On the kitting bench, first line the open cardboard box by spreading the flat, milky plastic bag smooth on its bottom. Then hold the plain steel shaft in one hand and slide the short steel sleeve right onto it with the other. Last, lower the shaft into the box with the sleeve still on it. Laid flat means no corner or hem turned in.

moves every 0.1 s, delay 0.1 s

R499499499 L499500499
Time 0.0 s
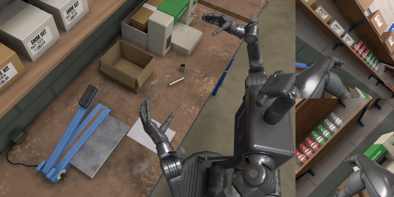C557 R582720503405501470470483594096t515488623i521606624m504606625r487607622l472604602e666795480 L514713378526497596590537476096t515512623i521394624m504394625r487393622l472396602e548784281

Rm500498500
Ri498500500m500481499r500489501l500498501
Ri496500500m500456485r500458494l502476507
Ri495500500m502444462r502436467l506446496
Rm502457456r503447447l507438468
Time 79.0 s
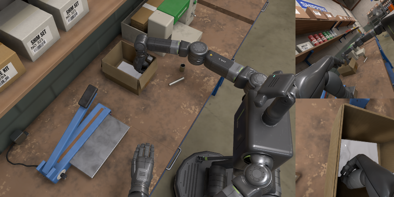C557 R503801496552584518424555464017t515532624i521566626m504563627r486565624l470566611e570745480 L503733331508584554488554417096t515512623i521394624m504394625r487393622l472396602e541764276

R487480495498516509500i500514499r502511498
R487481496498516509500r501507498l501506499
R487481495498516509500i500503500
R487481495499517510500m500501500
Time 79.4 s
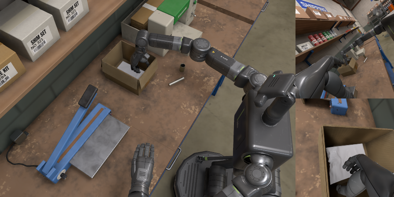C557 R497794493543590505412543482051t515513624i521580625m504580625r487579622l472582610e573742483 L503733331508584554488554417096t515512623i521394624m504394625r487393622l472396602e541764276

R488481495499517510500
R488481495499516510500e508491508
R489483495498514508500
R491485495499512507500
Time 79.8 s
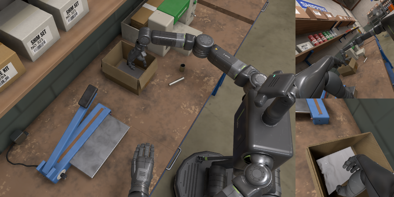C557 R491787491531595495405531503052t515513624i521580626m504580625r487581622l472582609e576739486 L503733331508584554488554417096t515512623i521394624m504394625r487393622l472396602e541764276

R494490496499509505500
R497492498499506504500
R499496499
R500498500500501501500
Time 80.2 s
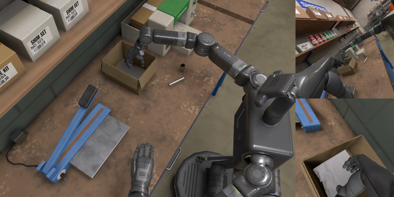C557 R488784490525596491404526512052t515513624i521580626m504580625r487581622l472582609e578738487 L503733331508584554488554417096t515512623i521394624m504394625r487393622l472396602e541764276

hold
hold
R503494499501500501500t500498500i500503500m500503500r500503500l500503500
R505488498502501502500
R507478497502502503500
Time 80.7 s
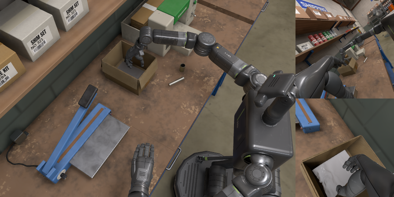C557 R489783489524597492404525512054t515512624i521581626m504581625r487582622l472584610e579737488 L503733331508584554488554417096t515512623i521394624m504394625r487393622l472396602e541764276

R510471496503502504500
R515467496505503506500
R522468496507503505500e526485516
R532474498508503504500e531488519
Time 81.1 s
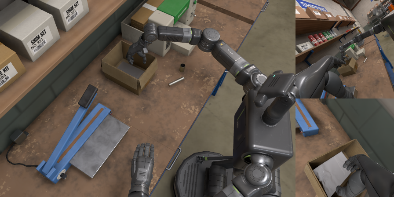C557 R493772488517598497403517517057t515511624i521583626m504583625r487583622l472585609e587732494 L503733331508584554488554417096t515512623i521394624m504394625r487393622l472396602e541764276

R540482500510502503500e536490520
R547492503511502501500e539496520
R552497505512502500500
R554498505512502500500
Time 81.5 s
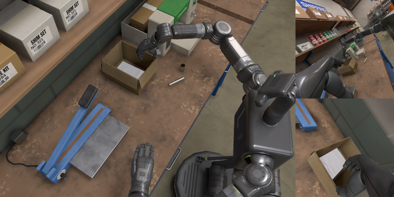C557 R510766489514598511403511523057t515511624i521583626m504583625r487584622l472585609e603730502 L503733331508584554488554417096t515512623i521394624m504394625r487393622l472396602e541764276

R554500505512502500500
R553503506512502499500
R551508507512502499500
R547516509512502499500
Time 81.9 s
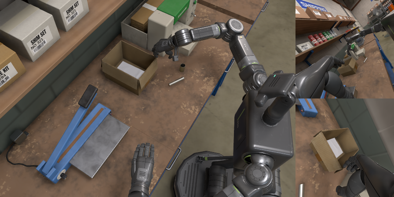C557 R531766492514595528404506527057t515511624i521583626m504583625r487584622l472585609e620733507 L503733331508584554488554417096t515512623i521394624m504394625r487393622l472396602e541764276

R542524511511501499500
R536531512510501499500
R532536512509501499500
R526538510507501499500
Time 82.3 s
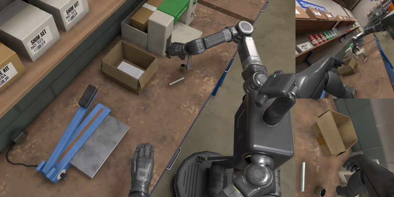C557 R548777497515589542404502530057t515511624i521583626m504583625r487584622l472585609e634740509 L503733331508584554488554417096t515512623i521394624m504394625r487393622l472396602e541764276

R521536507505501500500
R515531504503501500500
R510525501
R505517500
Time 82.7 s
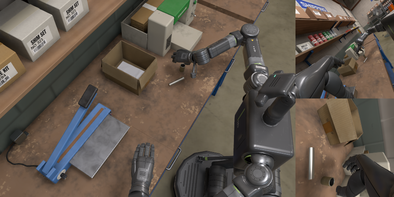C557 R556791500516587548405500531057t515511624i521583626m504583625r487584622l472585609e641743508 L503733331508584554488554417096t515512623i521394624m504394625r487393622l472396602e541764276

R503511500
hold
R501501499
hold
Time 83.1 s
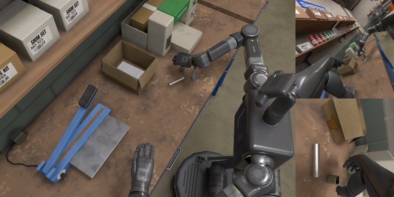C557 R557796500516587547405500531057t515511624i521583626m504583625r487584622l472585609e641743508 L503733331508584554488554417096t515512623i521394624m504394625r487393622l472396602e541764276

hold
R500499500
hold
R499499500
R499499500
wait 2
